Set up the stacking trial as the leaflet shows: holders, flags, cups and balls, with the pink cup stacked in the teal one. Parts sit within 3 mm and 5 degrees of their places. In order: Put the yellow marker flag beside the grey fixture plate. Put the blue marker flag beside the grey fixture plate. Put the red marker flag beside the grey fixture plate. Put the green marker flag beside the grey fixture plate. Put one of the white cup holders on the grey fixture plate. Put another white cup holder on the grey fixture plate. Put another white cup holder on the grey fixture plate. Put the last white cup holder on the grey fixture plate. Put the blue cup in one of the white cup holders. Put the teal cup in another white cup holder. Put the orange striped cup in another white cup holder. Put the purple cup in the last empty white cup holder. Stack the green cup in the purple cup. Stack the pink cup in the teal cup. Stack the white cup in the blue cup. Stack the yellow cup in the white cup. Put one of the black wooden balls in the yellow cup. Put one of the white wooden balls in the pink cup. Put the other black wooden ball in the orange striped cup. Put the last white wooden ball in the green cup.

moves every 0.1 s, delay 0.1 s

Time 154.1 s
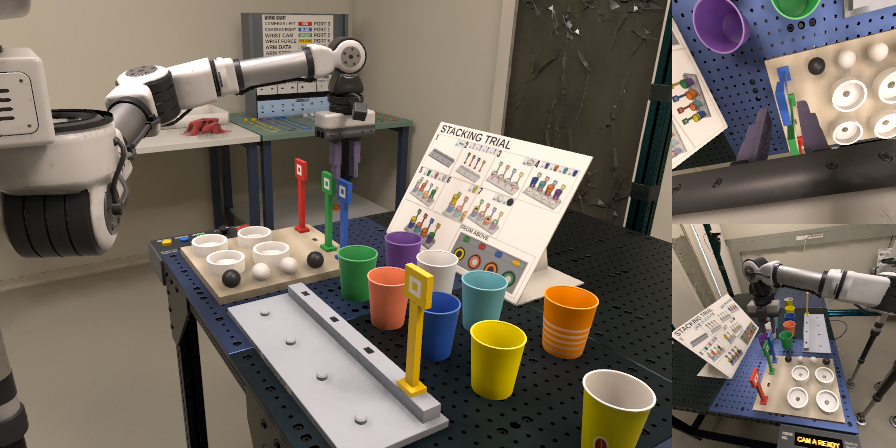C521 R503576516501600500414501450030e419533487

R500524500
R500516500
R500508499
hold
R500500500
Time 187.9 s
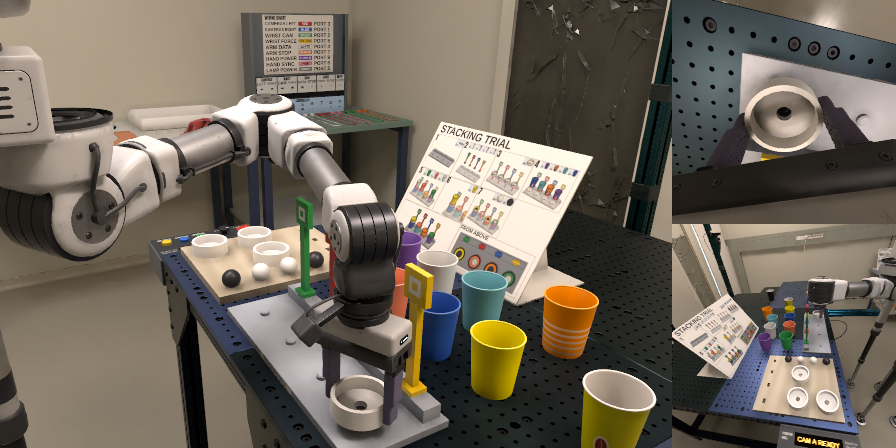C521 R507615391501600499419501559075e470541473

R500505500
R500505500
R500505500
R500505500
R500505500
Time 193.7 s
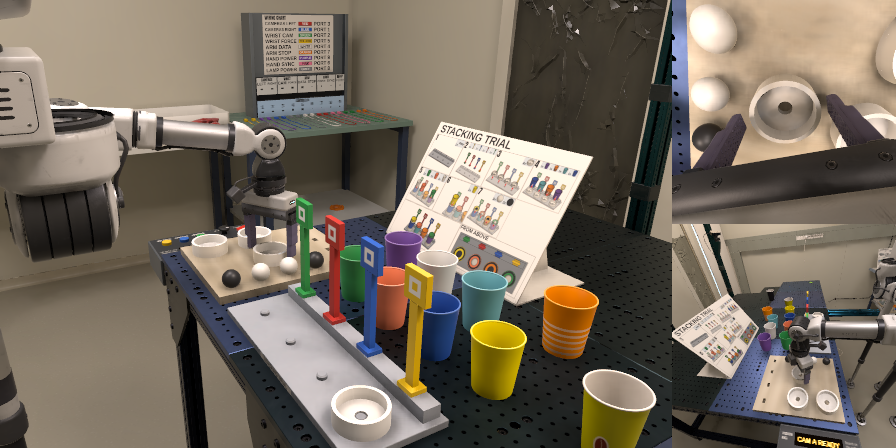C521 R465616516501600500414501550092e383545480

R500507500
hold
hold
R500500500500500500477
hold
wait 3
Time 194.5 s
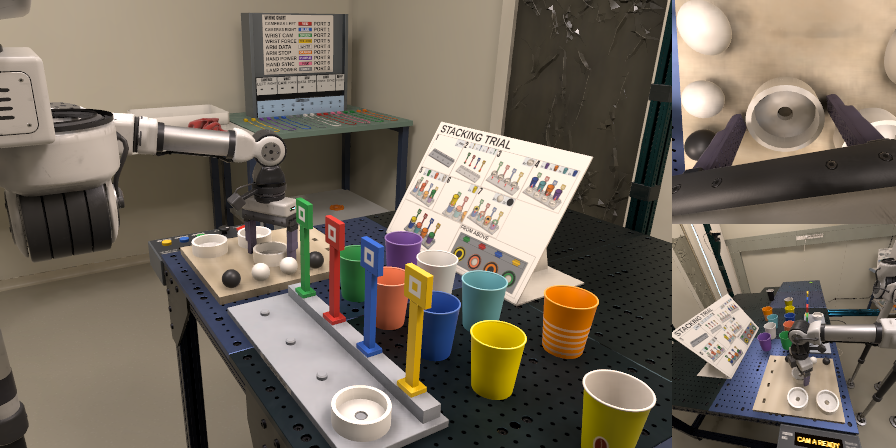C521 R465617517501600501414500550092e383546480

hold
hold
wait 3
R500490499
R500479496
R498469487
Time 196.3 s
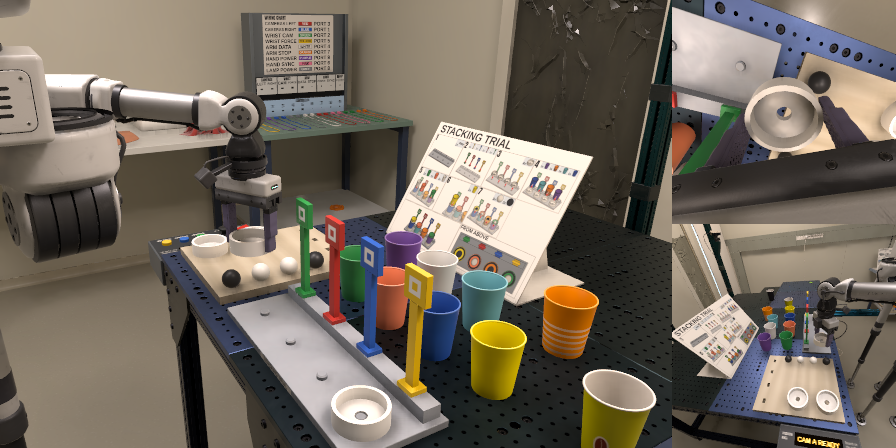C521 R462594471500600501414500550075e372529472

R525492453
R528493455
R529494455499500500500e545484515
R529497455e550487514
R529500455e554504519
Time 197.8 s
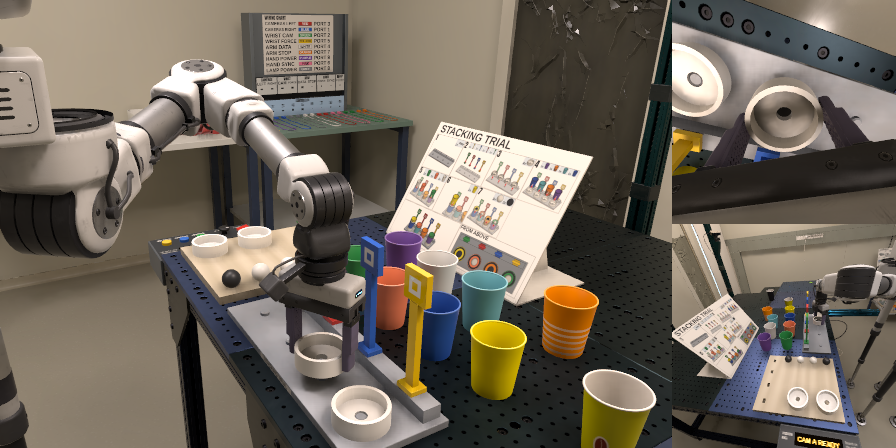C521 R494613414500600500414500550075e441529483

R500500500500501500500
hold
hold
hold
R500502501
R500504501
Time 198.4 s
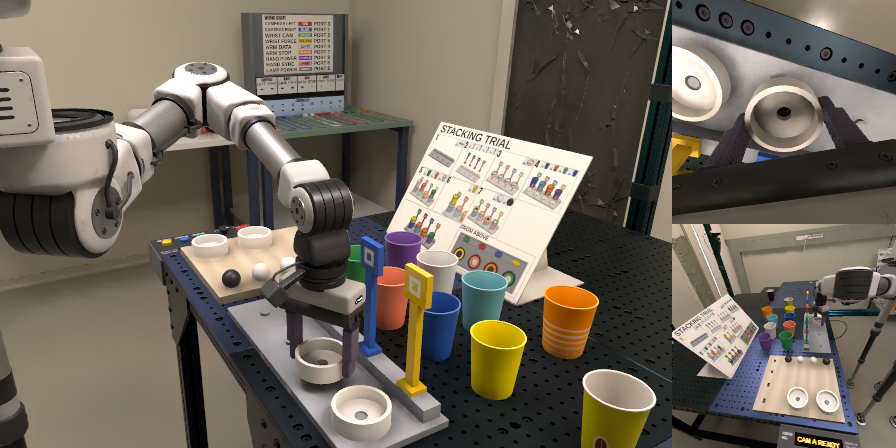C521 R494614414500600500414500551075e442530483

R500505501
R500505500
R500505500
R500505500
R500505500
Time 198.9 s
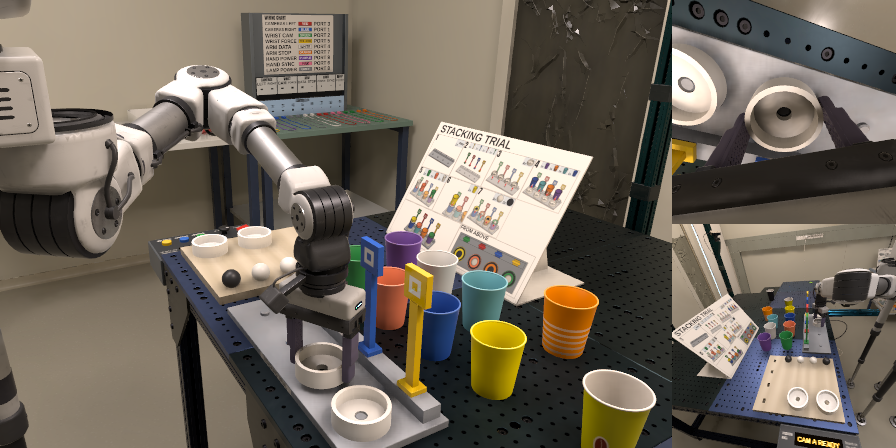C521 R494617414500600500414500551075e442531483

R499505500
hold
R500501500
R500500500
hold
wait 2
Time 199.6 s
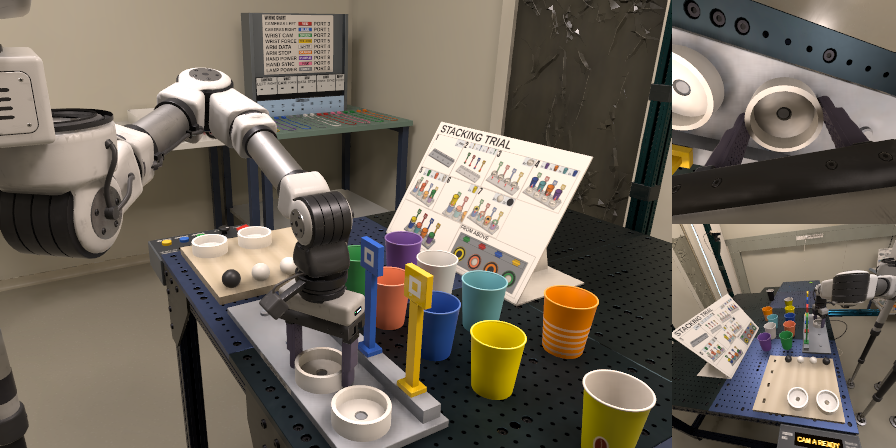C521 R494618414500600500414500551075e443532483

hold
hold
R500500500500500500514
R500500500500500500513
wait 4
R500496500
R500488500
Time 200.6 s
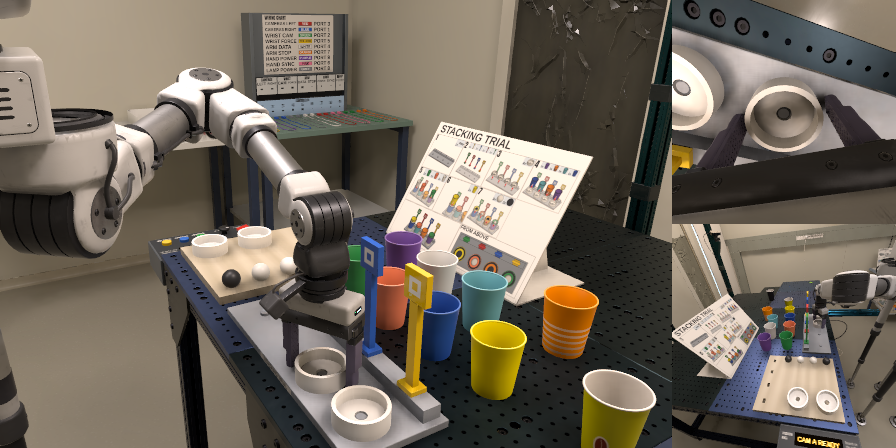C521 R494618414500600500414500551088e443532483

R499478504
R496471511
R491467520
R486467529
R481471536
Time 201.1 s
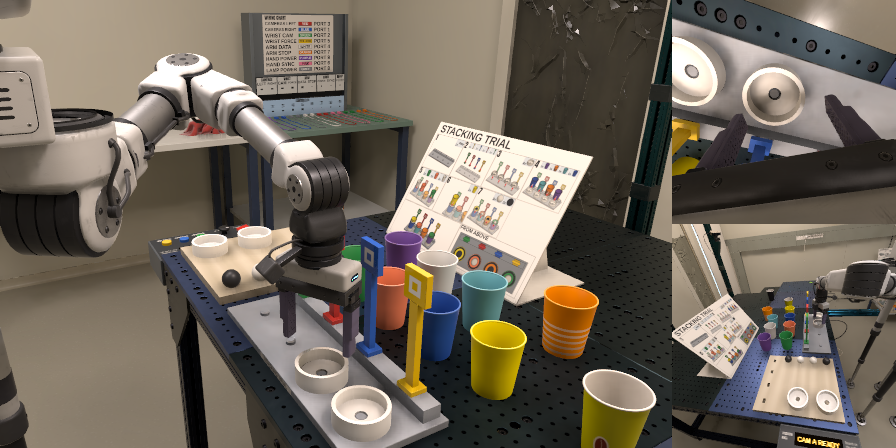C521 R491604420501600500414500551088e427524484

R477477541
R475483543
R473491543
R471498543500499500504
R470503543
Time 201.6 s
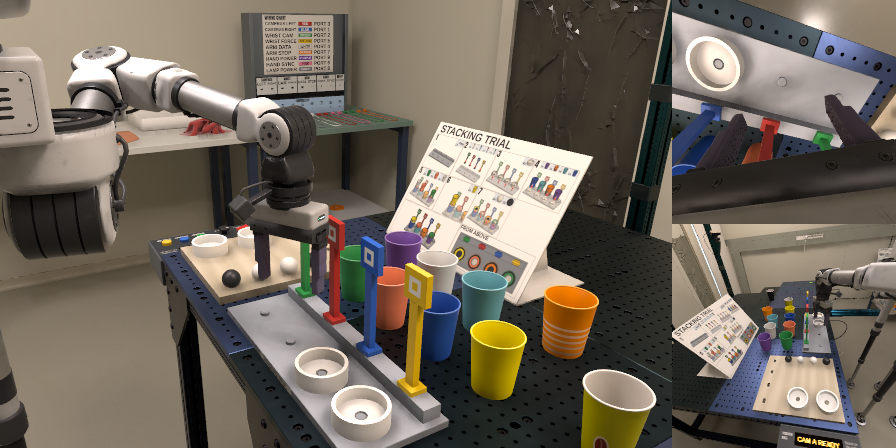C521 R478595443501600500414501551088e394526481

R470506544
R471508543
R472509544
R473508545
R474506545
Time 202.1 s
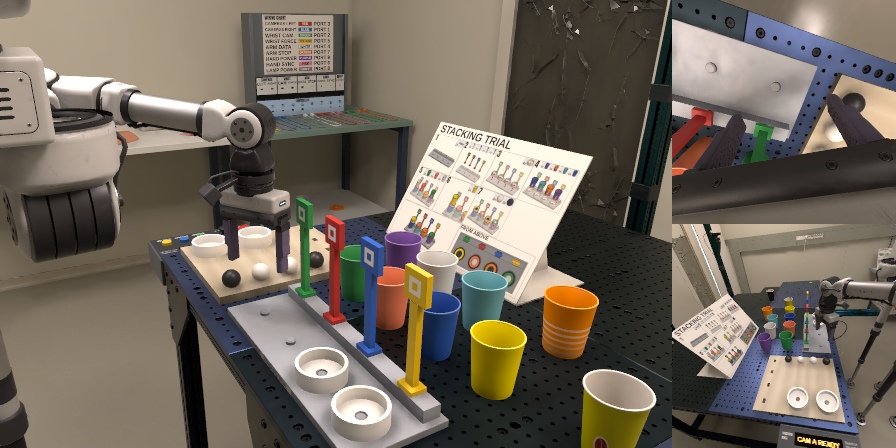C521 R462598467501600500414501550092e371533472

R475505545
R475505546
R475506546
R475506546
R475505546
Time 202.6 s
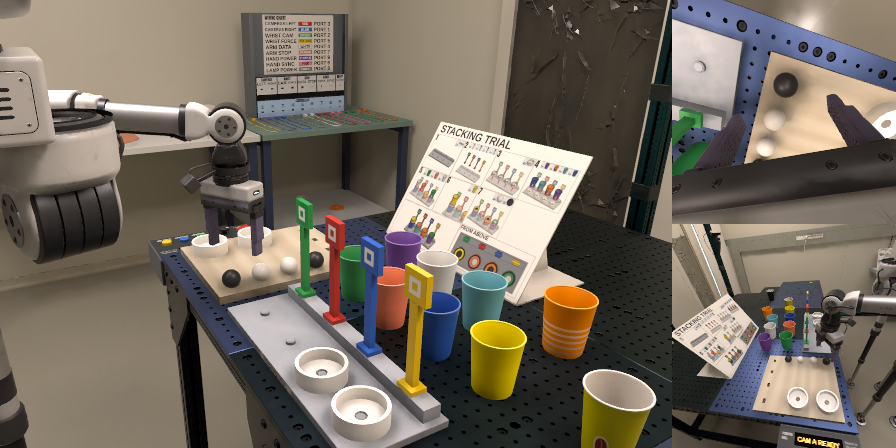C521 R450601489501600499414501550092e363537467

R475505546
R475506546
R476507545
R477507544
R480507538
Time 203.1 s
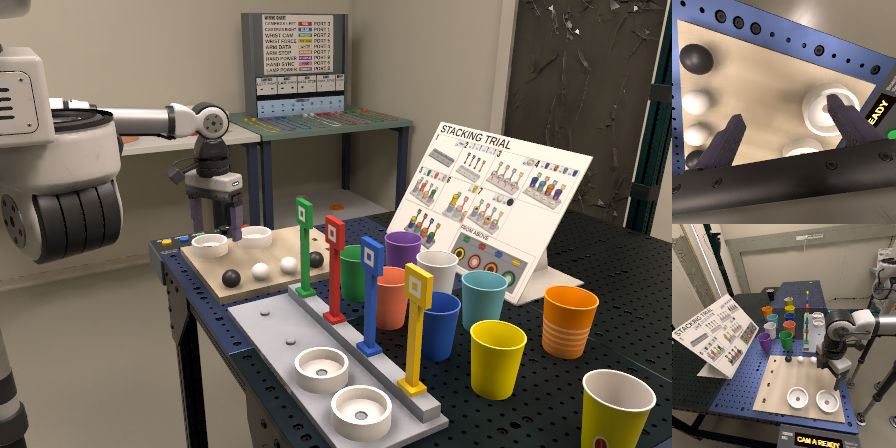C521 R435604517501600499414501550092e361541466

R486508527
R492507516
R497503507
hold
hold
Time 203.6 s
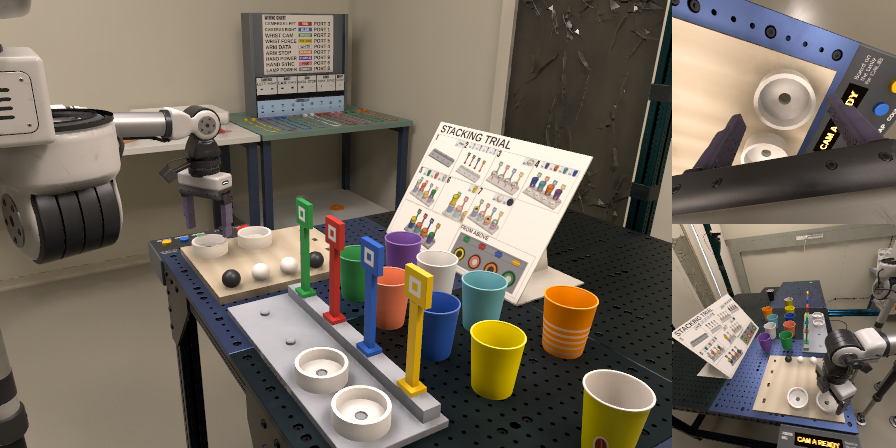C521 R430607527501600500414501550092e362543467

R500500500501500500500
R500500500
hold
R500503500
R500509500
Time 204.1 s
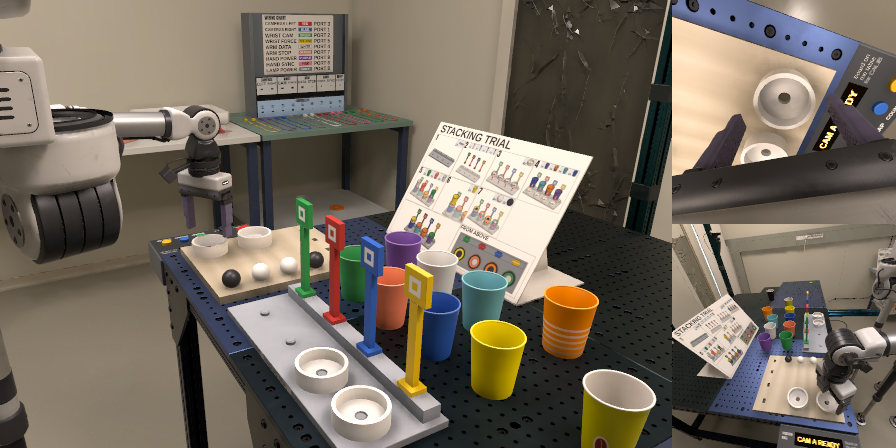C521 R430607527501600501414500550092e362543467

R500514500
R500518500
R500518500
R500515500
R500510499
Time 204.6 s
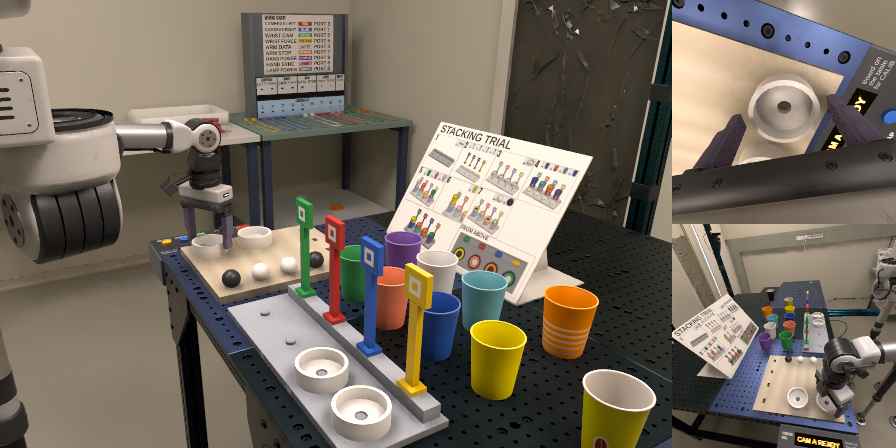C521 R430615527501600501414500550092e362547468

R500505499
hold
hold
R500500500500500500477
hold
hold
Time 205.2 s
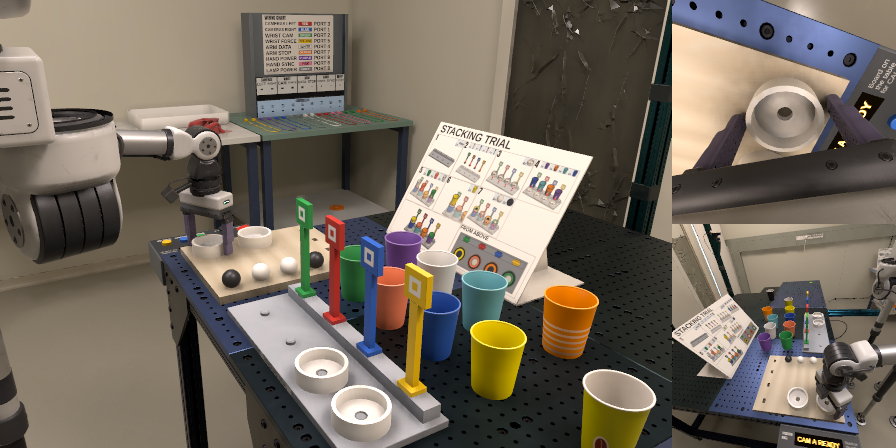C521 R430617527501600501414500550088e362548468

hold
hold
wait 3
R502492497
R506484491
R513481478
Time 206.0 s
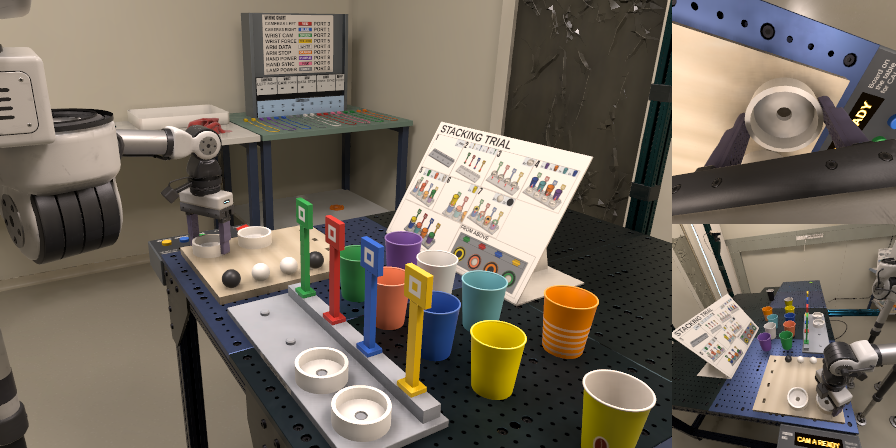C521 R430616526501600501414500550075e362547468

R519482466
R523483460
R525485457
R526488456
R526489456
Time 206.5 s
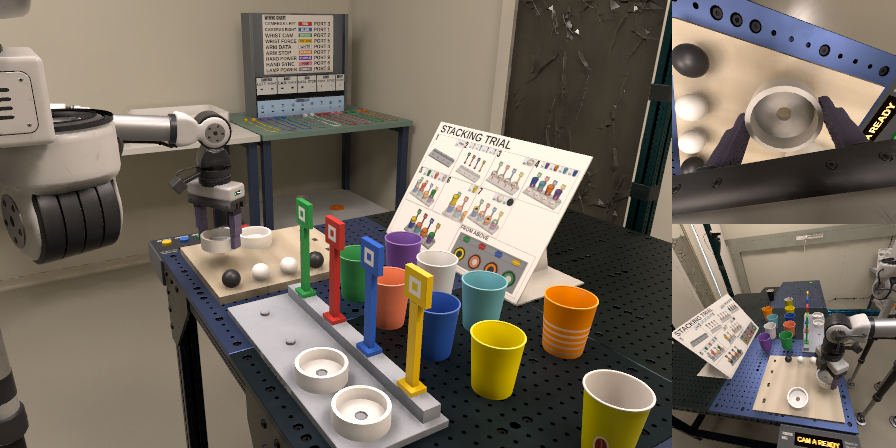C521 R440607509501600501414500550075e361541466

R526491456
R526493456499500500500
R526497455e512498510
R526500455
R526504455
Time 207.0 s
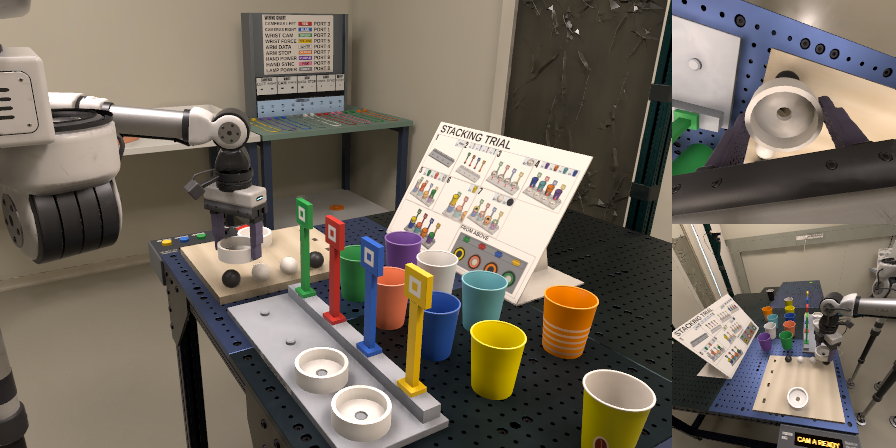C521 R454603484500600501413500550075e365537469

R526507456
R526508456
R526509456
R525509456
R525510456499501500500
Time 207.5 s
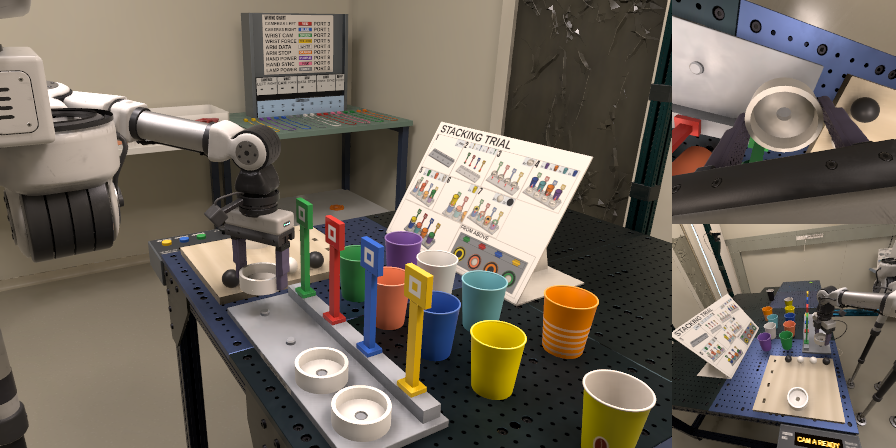C521 R469607458500600501413500550075e385537480

R524511457
R522511461
R517511471
R511510480
R505505490
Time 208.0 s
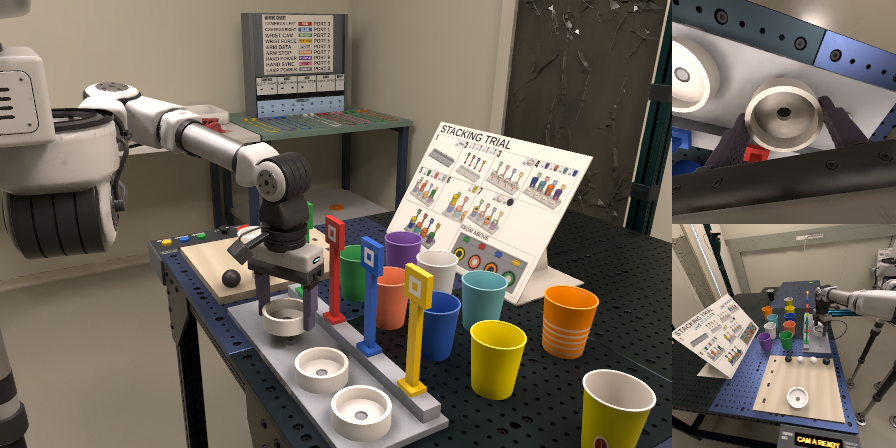C521 R480613438500600500414500551075e407539487

R501501497
hold
hold
R500501500
R499503500
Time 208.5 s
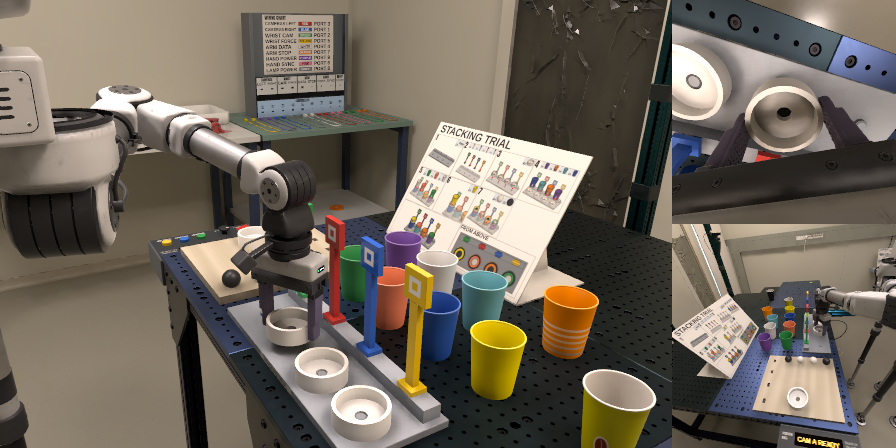C521 R481614437500600500414500551075e408539487

R499505500
R499505500
R500505500
R500505500
R500505500
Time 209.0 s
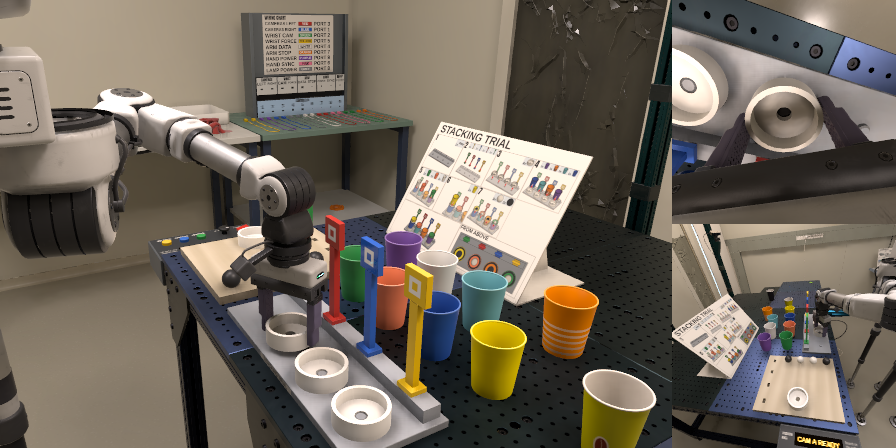C521 R481617436500600500414500551075e408541487

R500505500
R500504500
hold
R500500500
hold
hold
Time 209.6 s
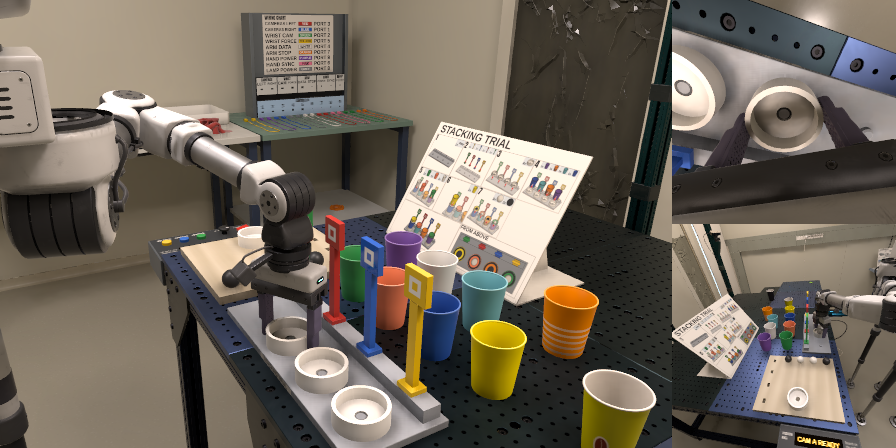C521 R481618436500600500414500551075e408541487

hold
hold
hold
R500500500500500500514
R500500500500500500513
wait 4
R500498500
R500491500
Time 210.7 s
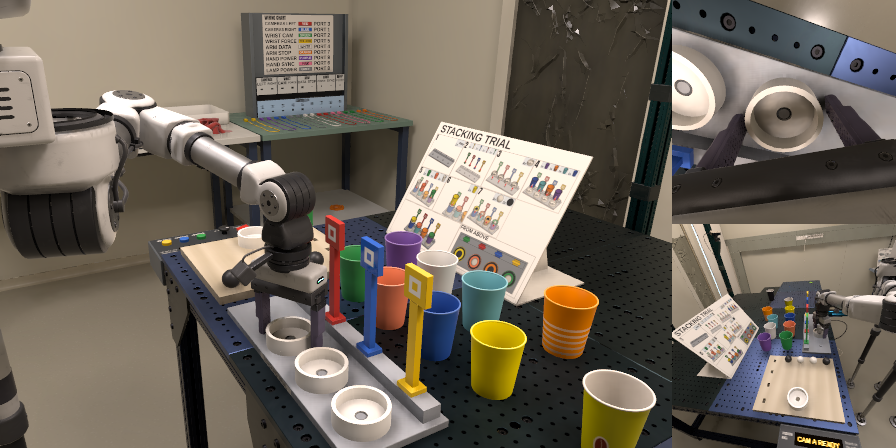C521 R481618437500600500414500551088e408541487

R499483502
R495479509
R489480518
R482484530
R476488539
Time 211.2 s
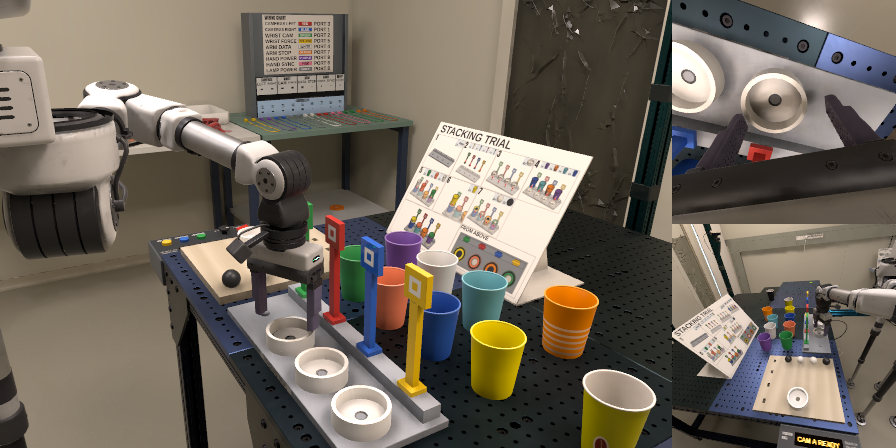C521 R477609442500600500414500551088e396536484

R473492543
R474494544500499500504
R475496544
R477497546
R481498548
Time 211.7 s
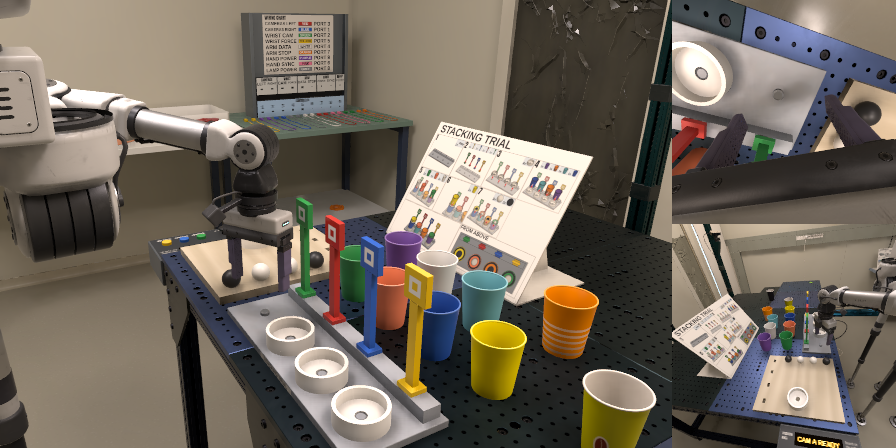C521 R464605466501600499414501550088e373536474

R485500550501500501500
R490501551
R494501551
R497500552501500500500
R497500552
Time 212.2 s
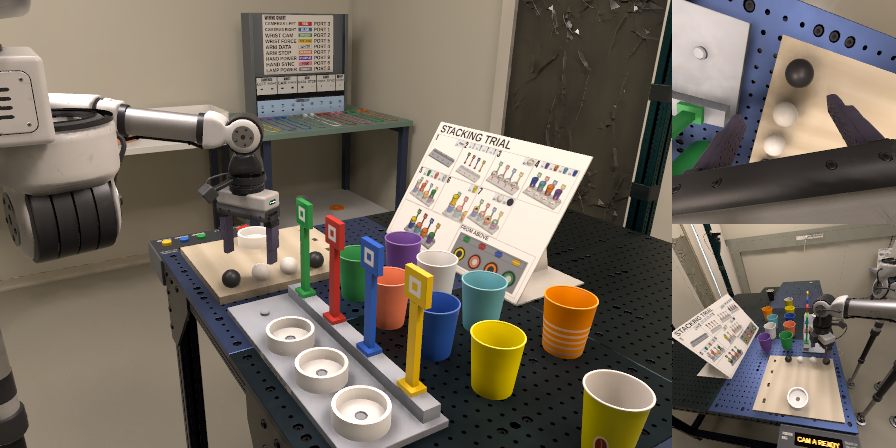C521 R458605490500600499414500550092e370538472

R496500552
R495500551
R495500551
R494501551
R494502550
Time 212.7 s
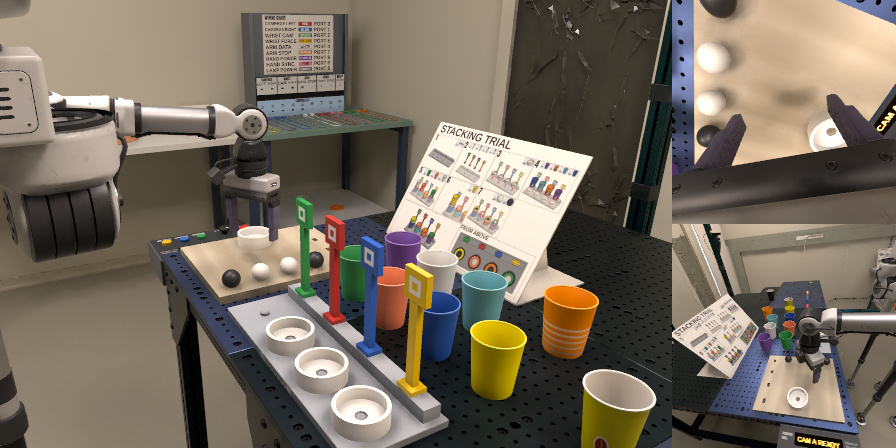C521 R455605521500600500414501550092e378541477

R494503545
R496505533
R498506521
R500504510
R500501503
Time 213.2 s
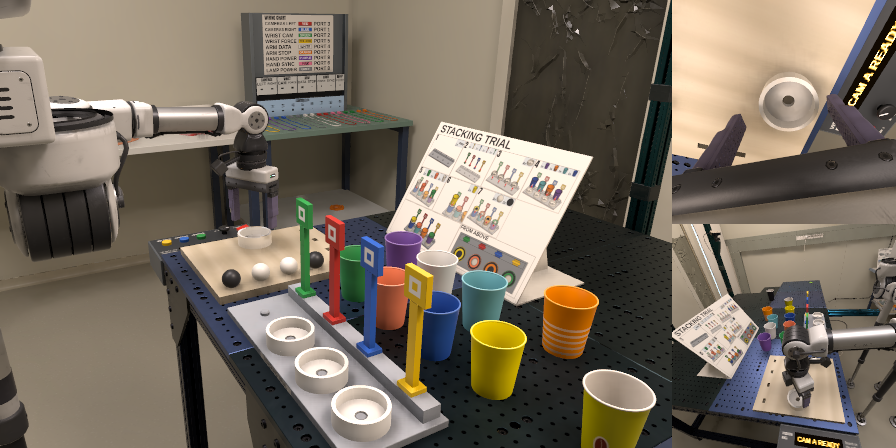C521 R453607539500600500414501550092e384543481

R500499500501500500500
R500499500
hold
hold
R500504500
R500510501
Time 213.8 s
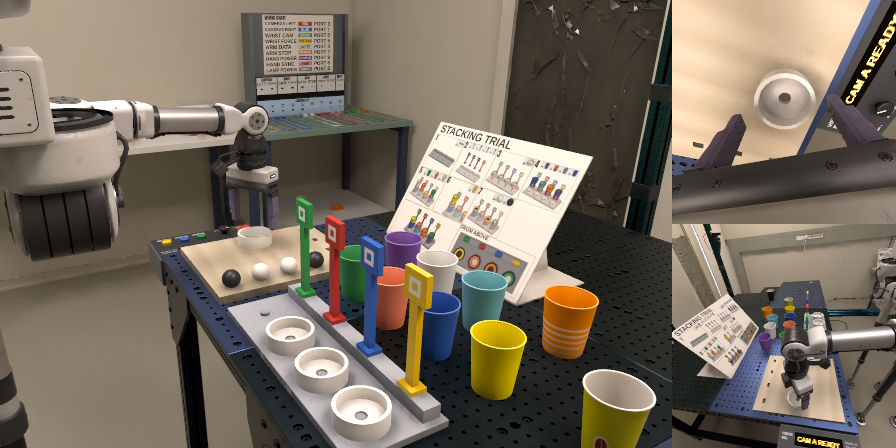C521 R453607540500600501414500550092e384543481

R500516501
R500519501
R500519500
R500515500
R500509500
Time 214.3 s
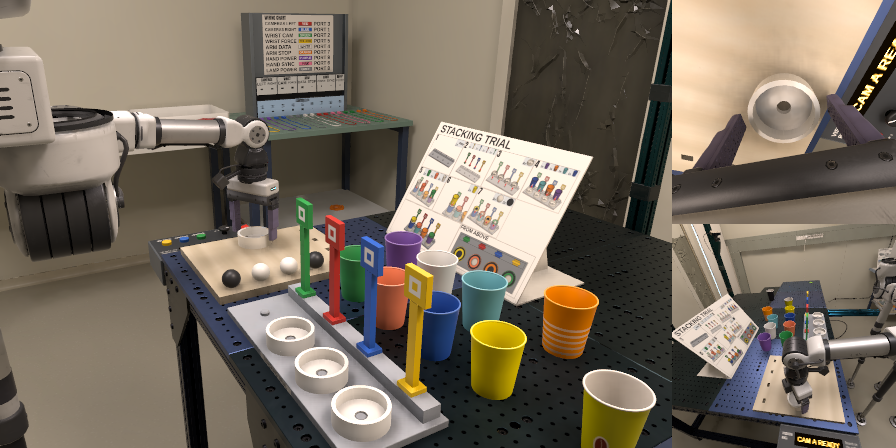C521 R453616540500600501414500550092e384548481

hold
hold
R500500500500500500477
hold
hold
hold
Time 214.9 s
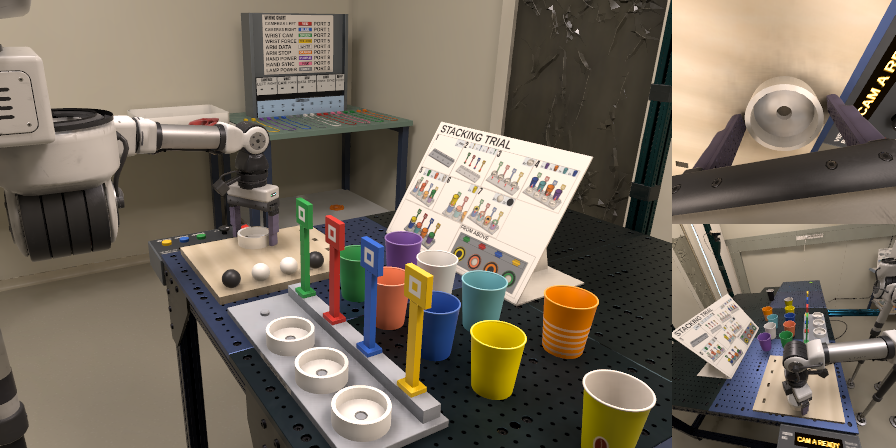C521 R453617540501600501414500550090e384548481

hold
hold
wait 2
R500494494
R501487485
R501483471e484493492
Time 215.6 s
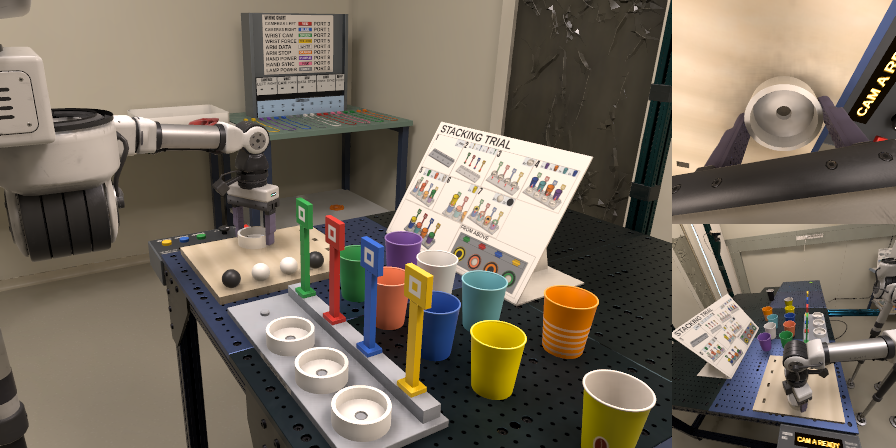C521 R453616539500600501414500550075e384548481

R502484459
R502485452
R503485449
R503486448
R503487447
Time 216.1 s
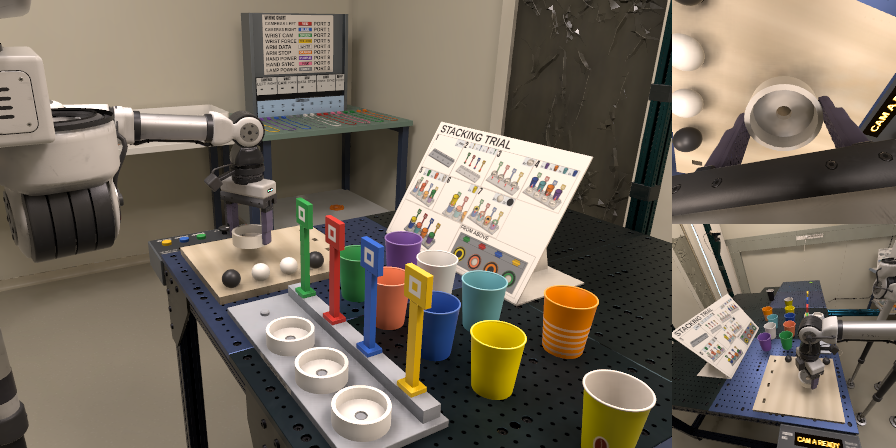C521 R454607515500600502414499550075e372541474

R504488447
R505491447
R508495447
R511501448
R515507450
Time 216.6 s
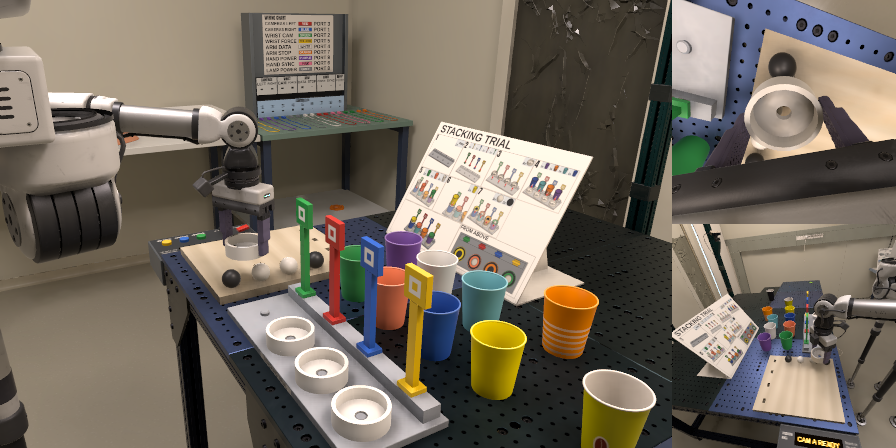C521 R456603486500600501414499550075e368537471

R518512452
R521516455
R520519460499500499500
R516517470
R511514481
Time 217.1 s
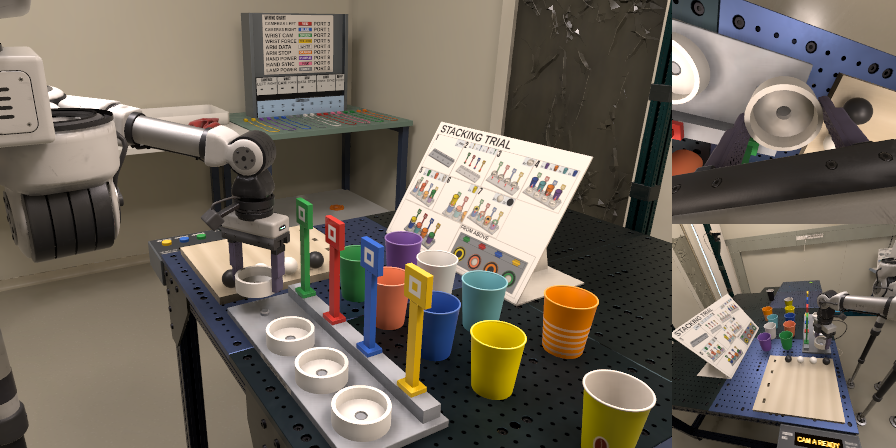C521 R466611463500600501414500550075e379539478

R505508491
hold
hold
hold
hold
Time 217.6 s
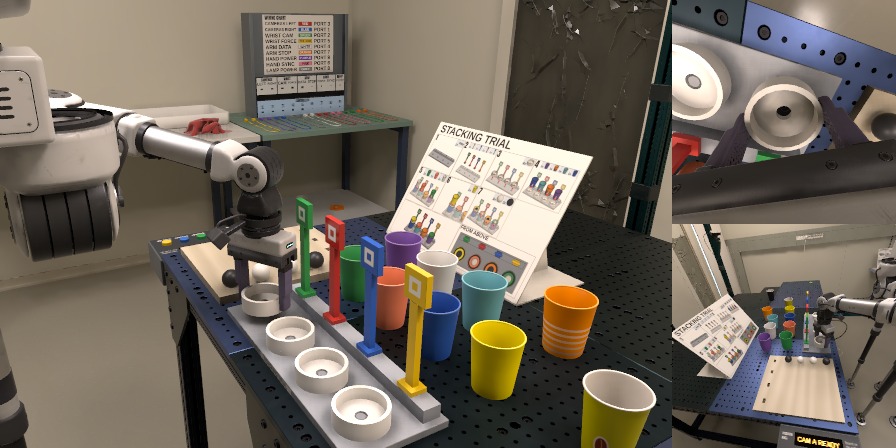C521 R468614459501600500414501550075e381540479

R500502501
R500504501
R500505501
R500505501
R500505501
R500505500
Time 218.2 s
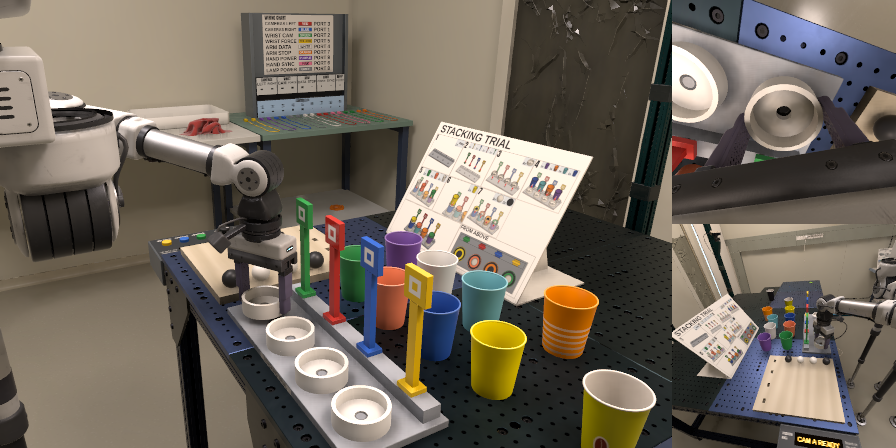C521 R468616460501600500414501550075e381541479

R500505500
R500505500
R500503500
R500500500
hold
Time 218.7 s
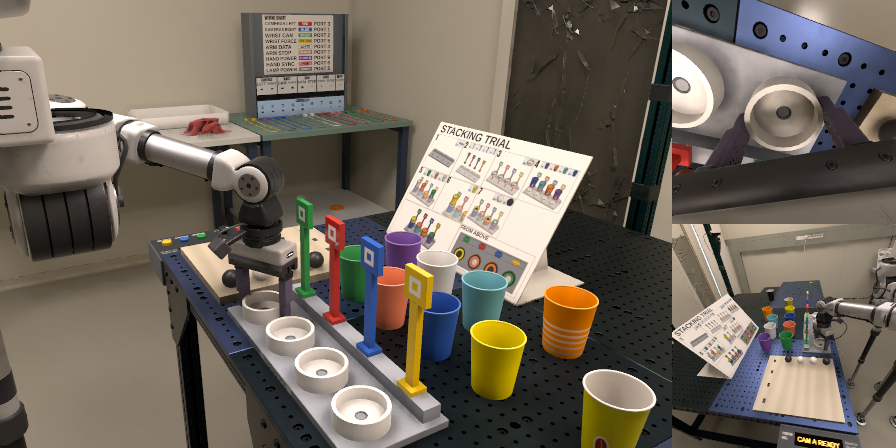C521 R468618460501600500414500550075e381542480

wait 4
R500500500500500500514
R500500500500500500513
hold
hold
hold
R500495500
